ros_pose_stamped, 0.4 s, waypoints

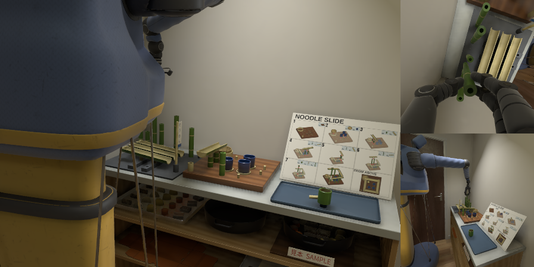R 885 117 1065, -4 0 -100, -100 -3 4, 11, tips 0 -17 176, 15 16 178, -15 17 178. Base. Camera -751 -500 1341, 94 22 -24, 23 -97 3
pose: {position: {x: 0.8853, y: 0.1173, z: 1.0649}, orientation: {x: 0.717, y: -0.697, z: -0.016, w: 0.014}}
gripper: {position: 0.0108}
thumb: {thumb_x: 0.0000, thumb_y: -0.0171, thumb_z: 0.1760}
index: {index_x: 0.0152, index_y: 0.0156, index_z: 0.1776}
middle: {middle_x: -0.0152, middle_y: 0.0167, middle_z: 0.1779}
base: {forward: 0.0000, left: 0.0000, turn_left: 0.000}

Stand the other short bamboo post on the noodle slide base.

pose: {position: {x: 0.8849, y: 0.1176, z: 1.1004}, orientation: {x: 0.717, y: -0.697, z: -0.015, w: 0.014}}
gripper: {position: 0.0000}
thumb: {thumb_x: 0.0000, thumb_y: 0.0049, thumb_z: 0.1650}
index: {index_x: 0.0152, index_y: -0.0006, index_z: 0.1705}
middle: {middle_x: -0.0152, middle_y: -0.0015, middle_z: 0.1700}
